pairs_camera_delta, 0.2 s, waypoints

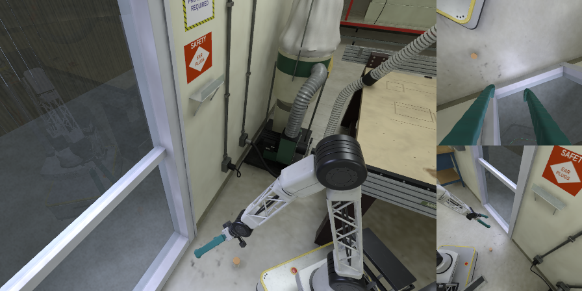R -58 577 1313, -44 57 70, -73 23 -64, 116. Camera 1868, 0 -75 -67

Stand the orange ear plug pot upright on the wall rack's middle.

position x=+6 y=+26 z=+56 rotation rx=+5.5 ry=-2.0 rz=-3.8
